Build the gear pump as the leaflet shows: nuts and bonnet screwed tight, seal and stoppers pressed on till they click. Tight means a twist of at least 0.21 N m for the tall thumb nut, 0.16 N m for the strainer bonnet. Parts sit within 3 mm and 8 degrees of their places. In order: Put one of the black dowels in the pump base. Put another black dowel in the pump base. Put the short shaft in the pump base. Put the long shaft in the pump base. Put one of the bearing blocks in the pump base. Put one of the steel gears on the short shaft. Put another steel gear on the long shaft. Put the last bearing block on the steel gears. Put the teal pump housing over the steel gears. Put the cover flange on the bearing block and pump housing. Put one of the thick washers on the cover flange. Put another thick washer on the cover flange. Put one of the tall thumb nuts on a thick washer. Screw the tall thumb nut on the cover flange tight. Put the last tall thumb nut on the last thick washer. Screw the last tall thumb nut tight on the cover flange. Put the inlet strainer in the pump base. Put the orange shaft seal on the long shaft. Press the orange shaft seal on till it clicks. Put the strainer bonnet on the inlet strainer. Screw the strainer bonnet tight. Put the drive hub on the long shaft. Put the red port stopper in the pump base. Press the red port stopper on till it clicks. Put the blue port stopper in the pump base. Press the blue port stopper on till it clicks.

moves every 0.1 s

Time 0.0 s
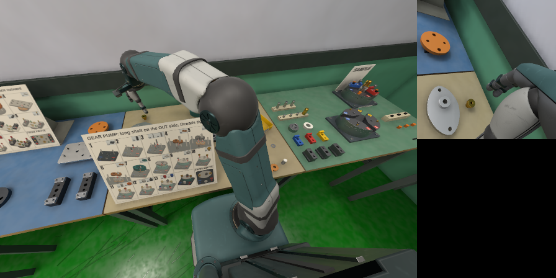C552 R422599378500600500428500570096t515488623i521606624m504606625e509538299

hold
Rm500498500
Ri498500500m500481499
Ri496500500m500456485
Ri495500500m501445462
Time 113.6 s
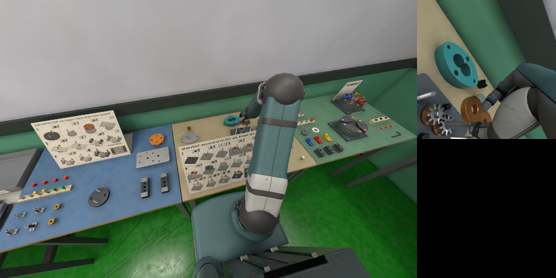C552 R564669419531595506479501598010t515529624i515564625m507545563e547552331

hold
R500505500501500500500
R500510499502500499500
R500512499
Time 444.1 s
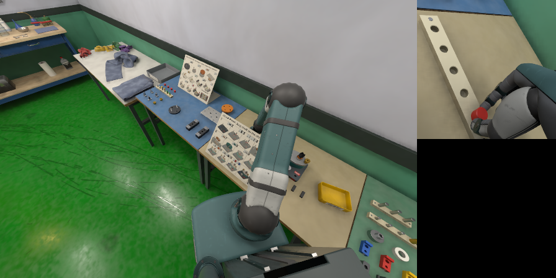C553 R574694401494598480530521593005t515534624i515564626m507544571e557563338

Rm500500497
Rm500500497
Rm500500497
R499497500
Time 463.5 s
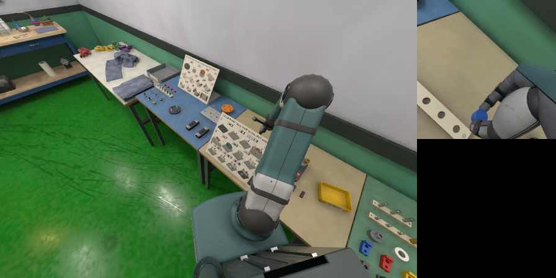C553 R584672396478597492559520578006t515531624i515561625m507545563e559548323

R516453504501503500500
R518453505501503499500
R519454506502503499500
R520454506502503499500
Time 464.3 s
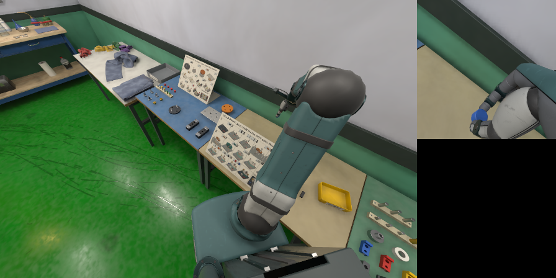C553 R602631401479598499567515573006t515531624i515561625m507545563e556539308

R522461506502503499500
R519468505501502499500
R514479503501502499500
R506491501
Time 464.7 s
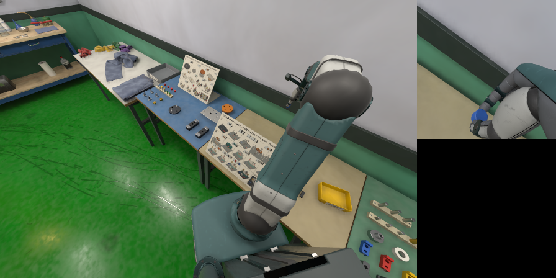C553 R610618403481598502570513570006t515531624i515561625m507545563e558538307

hold
R500500500
hold
B496500500
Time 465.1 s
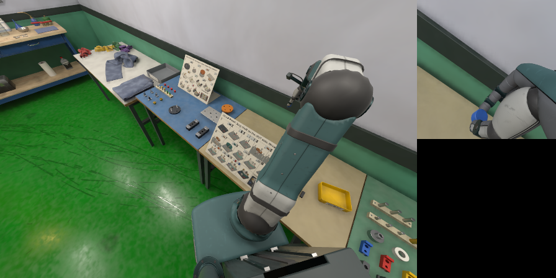C553 R610617403481598502570512570006t515531624i515561625m507545563e558538307

B483500500
B468500500
B456500500
B453500500
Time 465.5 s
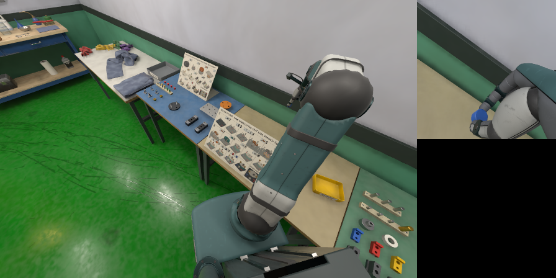C552 R610617403481598502570512570006t515531624i515561625m507545563e557538310

B458500500
B471500500
B486500500
B493500506
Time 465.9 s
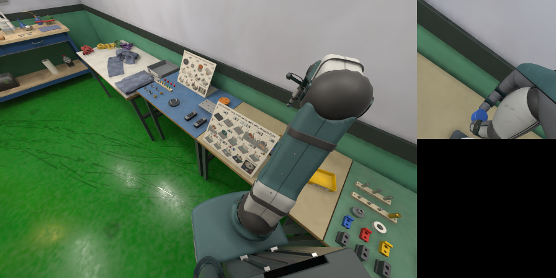C552 R610617403481598502570512570006t515531624i515561625m507545563e557538307

B488500516
B477499528
R500498496 B467499539
B458498549
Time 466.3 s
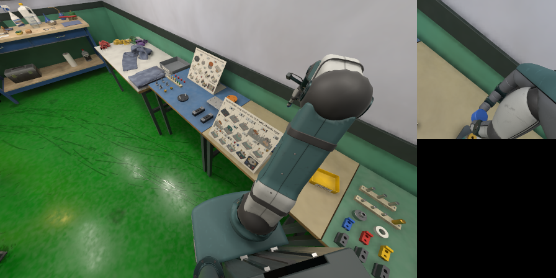C552 R610617403481598502570512570006t515531624i515561625m507545563e558538309

R499500501 B451497558
B445497565
R500499499500500500500 B440496569
B437496575
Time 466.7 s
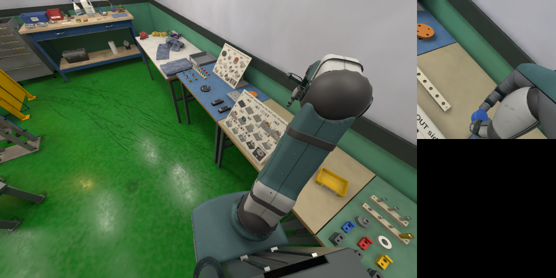C553 R610617403481598502570512570006t515531624i515561625m507545563e559538310

B435495576
R500500500 B435495576
B437496573
B440496570
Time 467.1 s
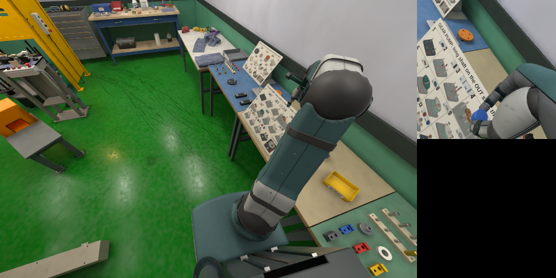C552 R610617403481598502570512570006t515531624i515561625m507545563e558538310

B444496566
B450497558
B457498548
R501501501 B466498540
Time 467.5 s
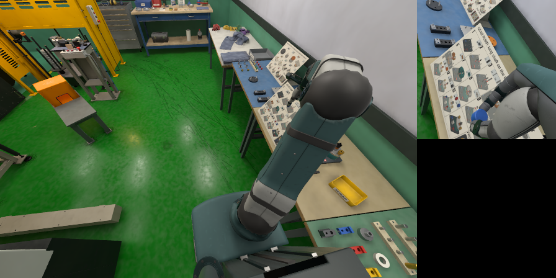C552 R610617404481598502570512570006t515531624i515561625m507545563e558538309

B474498531
B484499518
R501500501
B499499491
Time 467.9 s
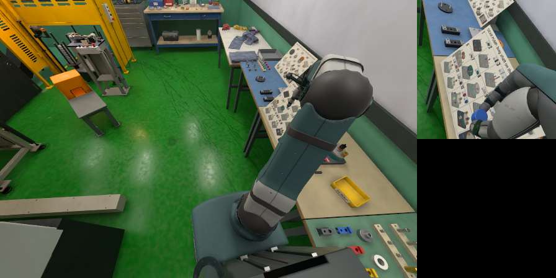C552 R610617403481598502570512570006t515531624i515561625m507545563e557538307

R500501502 B500499475
R501500499 B500499458
B501499446
R501501500 B500499440
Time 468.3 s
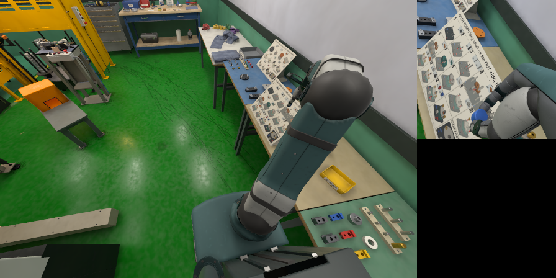C552 R610617403481598502570512570006t515531624i515561625m507545563e557538307

B500499442
R500499499 B500499449
B500499462
R499500501 B500499480
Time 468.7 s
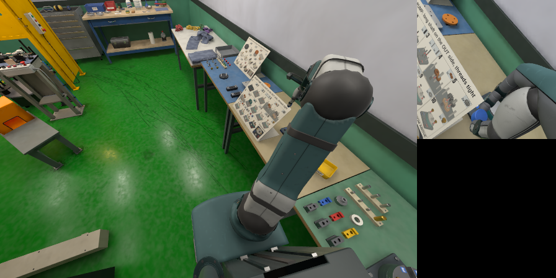C553 R610617403481598502570512570006t515531624i515561625m507545563e557538307

R499500500
R499500500
hold
hold
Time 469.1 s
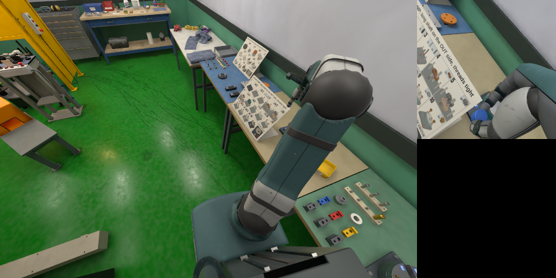C552 R610617403481598502570512570006t515531624i515561625m507545563e558538307

R502500501 B500500500
R513502507500502500500
R525506513501503500500
R534516518501504500500
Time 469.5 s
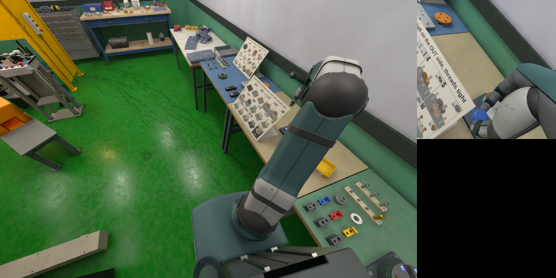C552 R617619407481598503572512568006t515531624i515561625m507545563e561541310

R539524520501504499500
R539530521501503499500
R538534520501503499500
R536536519501503499500
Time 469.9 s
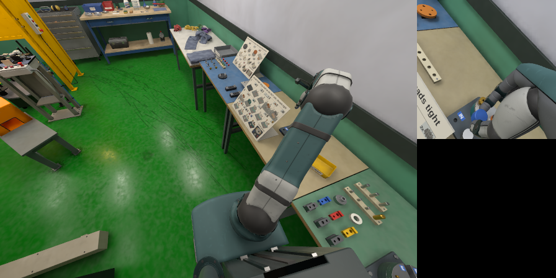C553 R634633416481598504576512564006t515531624i515561625m507545563e572554322

R534538518502503499500
R532541518
R529543517501502499500
R525546515502502499500
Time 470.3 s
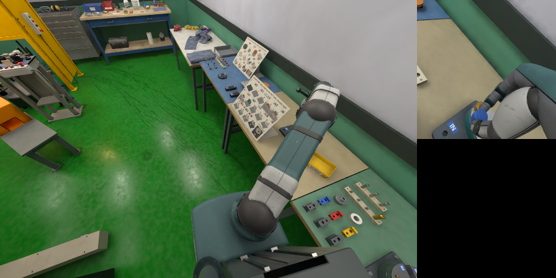C553 R647651424482598506578511562006t515531624i515561625m507545563e582573332

R521548513
R514550511
R507552508501500499500
R497553504501499499500
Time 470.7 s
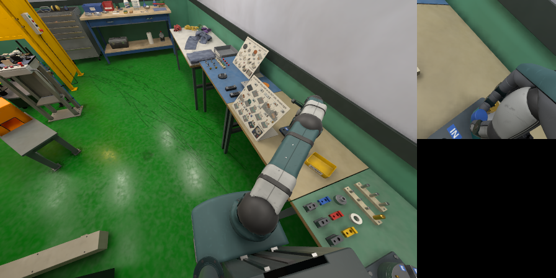C553 R652673428483598507578509562006t515531624i515561625m507545563e588592337

R488550499501499499500
R482540496501498499500
R481529494
R488515496
